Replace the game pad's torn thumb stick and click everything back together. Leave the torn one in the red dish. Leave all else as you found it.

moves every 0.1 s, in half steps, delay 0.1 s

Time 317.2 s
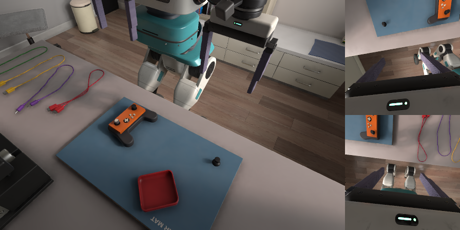C549 R456579410500600500418500557128e391524446 L537584356500600500418500557128e603528389

hold
B502500505
B508500518
B515500534
L502502498 B521501549
R502500498 B526502560
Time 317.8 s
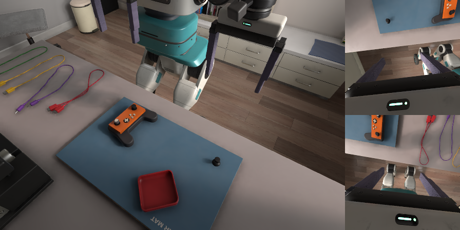C549 R459579402500600500413500550128e391524431 L544584355500600500413500549128e607528395

L502500500 B529502566
B529502566
B527501562
B523501553
B517501540
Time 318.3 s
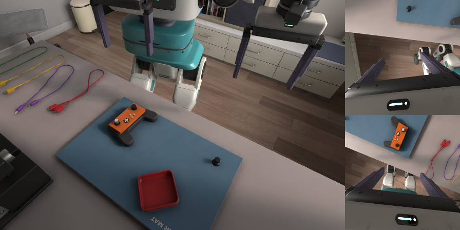C549 R470579381500600500404500528128e397524394 L564584356500600500404500528128e616528410

B510501523
R499500502 L499500502
R497500501 L497498501
L498498499
hold
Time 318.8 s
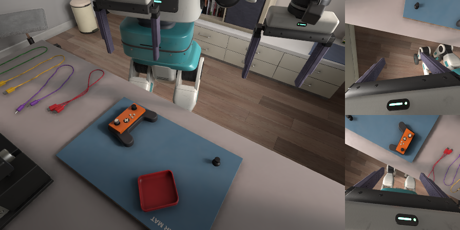C549 R472579378500600500403500524128e399524388 L567584357500600500403500524128e617528412

hold
hold
R499510491490504505460 L504516499500500500460
R500522483480508508460 L511536498500500500460
R502528477475512510460 L519562494500500500460
R499528474474512514460 L519578490500500500460
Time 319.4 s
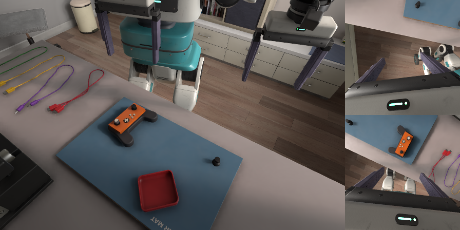C549 R472582376496599491404499528114e401522388 L569589356500600500403500524107e618532413

R498528476474512514460 L495576483500504500467
R497526478474512512471 L468564478500508500500
R498520482478510507500 L456544480500506500500e497646427
R500514487485506505500 L459518485498504499500e477662423
R500512489487504506500 L461502486498504499500e463624431
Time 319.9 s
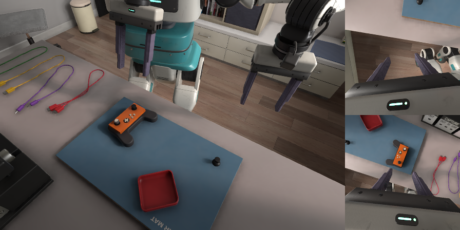C549 R472589370484594470408497539059e408519387 L564605352499600501404499528088e617558399

R499510491489504507500 L458496487500506500500e461576439
R499510491490506505500 L459500489500506500500e465540449
R500514487485506505500 L447500483500506500500e465516445
R498520482478510509500 L423498476500508500500e452502427
R497526478474512512500 L407496470500512500500e439496416
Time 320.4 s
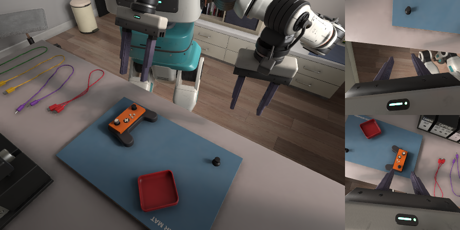C549 R472592367477588459410496544059e416517386 L551605347500600500406500533064e606569382

R498528476472512513500 L398496469500512500500e429494414
R499524478472512513500 L396496469499512502500e424486421
R498518482472512513500 L396496469499514502500e427474431
R499520480475510510500 L396496469499512502500e428466440
R500528477483508506500 L396496469499512502500e428454446
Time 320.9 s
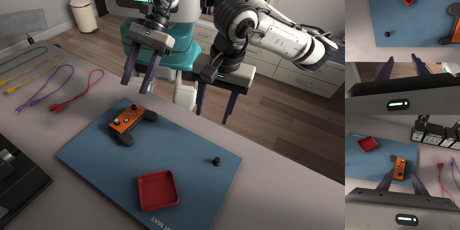C549 R471599361461571442416499555059e433518385 L523604339501600501410501544064e585564361

R502532477492504504500e521528489 L396498470499514502500e428448452
R503530480e505536485 L396498475499514502500e423446459
R503522486e497532486 L394498482499514504500e422446467
R502512494 L393502497499512504500e420466475
L396506515499510502500e416486480
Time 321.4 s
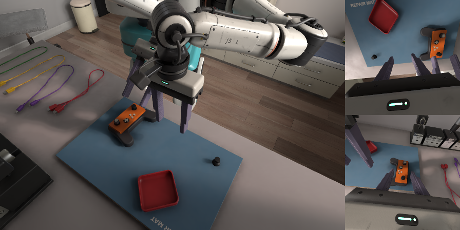C549 R472606356457567440418500558059e436525382 L495603333501600500416501555064e563551351

L400510536
L409512550
L425514560
L443512556
L461508543
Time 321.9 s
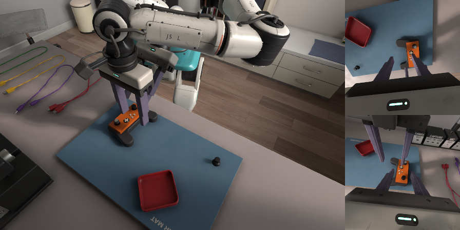C549 R472606356457567439418500557059e436525382 L471606344501600500418501557064e543552348

L478506526
L491504512
hold
hold
hold
hold
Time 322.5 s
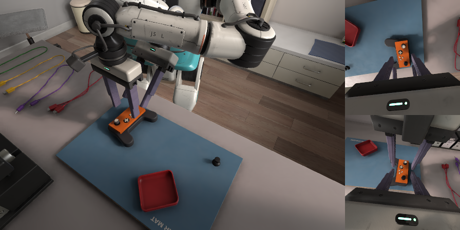C549 R472606356457567439418500557059e436525382 L467607349500600500418500557064e541552348

R494512498498500499494 L500504500
R493524495 L500510500
R493530495 L499518502
R495532496 L499520502
R497530497 L497522501
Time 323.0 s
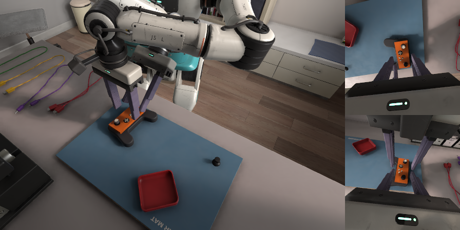C549 R470612355457567439418500557053e436528381 L467610349500600500418500557064e541554348

R500526500e501528492 L497522501
R499522504e497534490 L499520502
R498522506e496532492 L500518500
R500526506 L501514498
R501534509 L501512498
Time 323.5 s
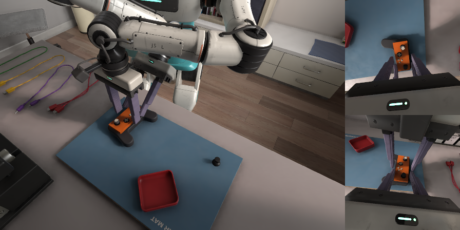C549 R470615355456565437418501558053e436534380 L467615350500600500418500557064e541557349

R501536509
hold
hold
hold
hold
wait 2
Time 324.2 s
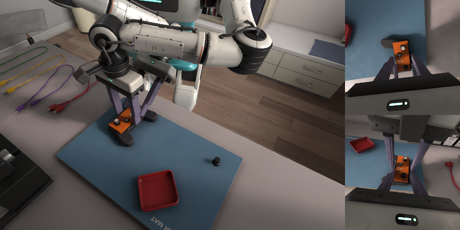C549 R470615355455563436418501558053e438535380 L467616350500600500418500557064e541557349

L499502497
L499502496
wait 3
R502536505 L499504497500500500460
R505536504 L499506497500502500460
L499506497502502501460
hold
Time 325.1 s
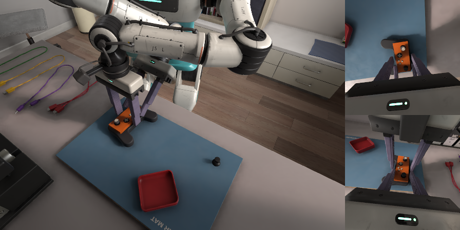C549 R470615355455563436418501558052e438535380 L466617350500600500419500558052e541558349

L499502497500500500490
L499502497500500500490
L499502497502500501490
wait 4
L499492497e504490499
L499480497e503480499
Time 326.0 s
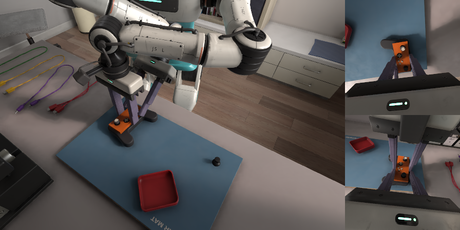C549 R470615355455563436419501558052e438535380 L466617350500600500419500558048e541557349

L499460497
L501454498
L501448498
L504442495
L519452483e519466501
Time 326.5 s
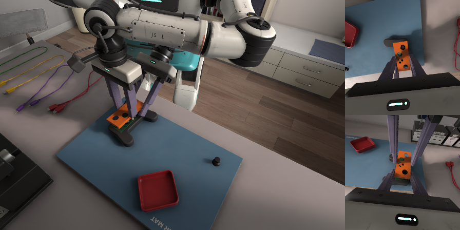C549 R470615355456563436418501558053e438535380 L467605350500600500419500558043e541550348

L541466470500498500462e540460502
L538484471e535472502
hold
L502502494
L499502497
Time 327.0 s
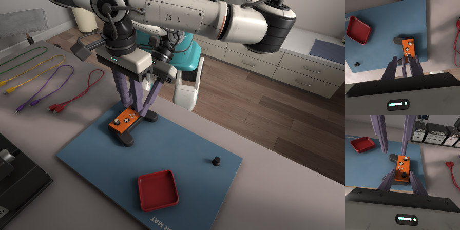C549 R470615355456563436418501558053e438535380 L473598345500600500418500557030e547544349

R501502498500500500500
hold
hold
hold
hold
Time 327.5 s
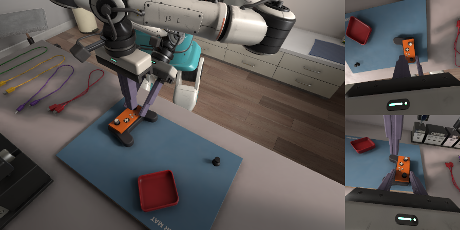C549 R470615355455562436418500558053e438535380 L473598345500600500418500557000e547544349

L488502509500500500540
L477506517500500500540
L468520523501500498540
L471538521501498498540
L481548512500498500533
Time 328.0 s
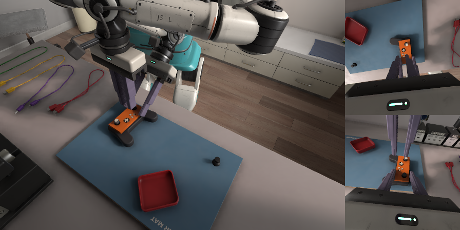C549 R470615355455563436418500558053e438535380 L468601349501600500418500557042e541546349

L494548504
L500542500
L500534500
L500520500
hold
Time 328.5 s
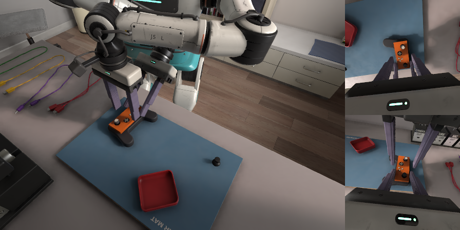C549 R470615355455563436418500558053e438535380 L466612350500600500418500557064e541551348

hold
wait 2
L500510500
L502520501
L502522501
L501518498
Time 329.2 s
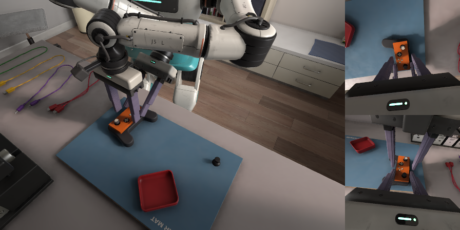C549 R470615355455563436418500558053e438535380 L467615350500600500418500557064e541553348

L500512500
hold
hold
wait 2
L499500497500500500460
L499500497500500500460
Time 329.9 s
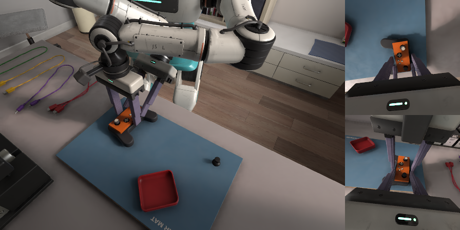C549 R470615355455563436418500558053e438535380 L467617350500600500418500557064e541554348

L500500500500500500460
hold
L500500500500500500460
L500500500500500500490
L500500500500500500490
L500502500500500500490
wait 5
L500492500
L500480500
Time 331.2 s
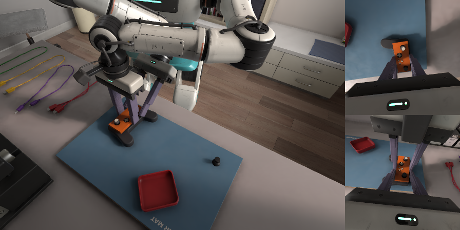C549 R470615355455563436418500558053e438535380 L467617350500600500418500557048e541554348

L500464500
L500454500e502468501
L500446500
L503446497
L520452486
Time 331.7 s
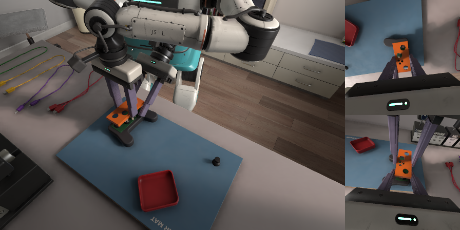C549 R470615355455563436418500558053e438535380 L467605350500600500418500557048e541546349

L541464470
L563480455
L577496445
L583514441500502500500
L577532445
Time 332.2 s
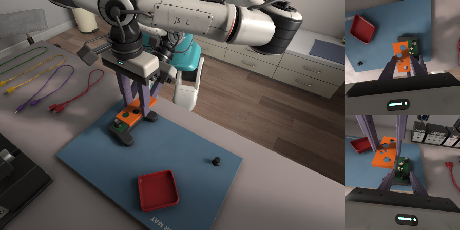C549 R470615355455563436418500558053e438535380 L482599339500600500418500557048e557546350

L552556464
L523574483e522528504
L507576494
L503566499
L500548500500500500500
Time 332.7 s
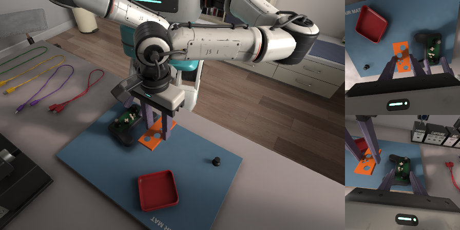C549 R470615355455563436418500558053e438535380 L491615332500600500418500557048e564554351

L498530499
L498520499
L500518500
hold
L500506500
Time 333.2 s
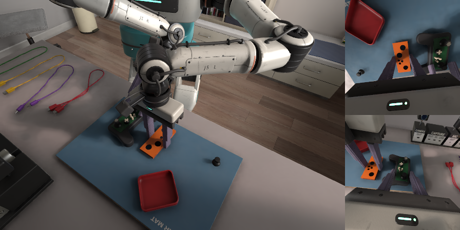C549 R470615355455563436418500558053e438535380 L491622332500600500418500557048e564557351

hold
hold
hold
L500508500500500500511
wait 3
L500502500
R500502500 L500498500
R500498500 L500484500
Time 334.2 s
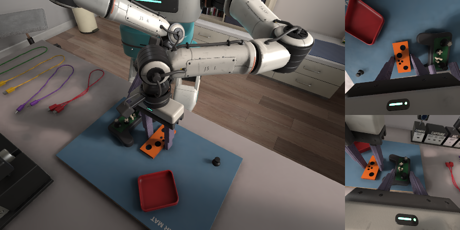C549 R470615355455563436418500558053e438535380 L491623332500600500418500557059e564557351

R499492497 L497464501
R489488483503500497500 L488438504
R479490471506500496500 L476424508
R476502468508500496500 L444444518e448466490
R480514473506500496500 L415472529e419474488
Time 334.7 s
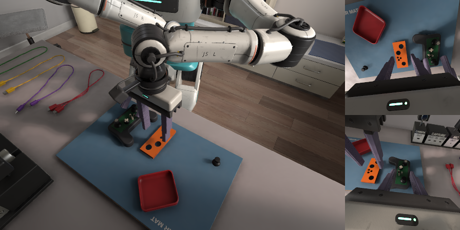C549 R467613351457566438418500558053e431533380 L487609334500600500418500557059e558550350

R488522487 L401490532
R498524499 L401500532
R504530508 L413514528
R501538509 L433530520
R502540507 L462536510
